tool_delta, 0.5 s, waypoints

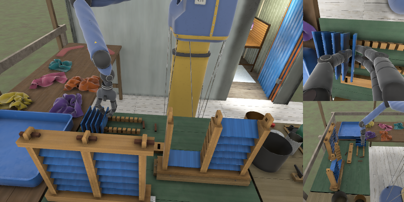R -251 732 865, -14 99 1, 99 14 -5, 5, tips 0 -14 176, 15 14 179, -15 14 178. Base. Camera 1613, 2 59 81, 100 -4 0

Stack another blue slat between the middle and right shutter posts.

R500498457500500500495t500521489i500483492m500483492
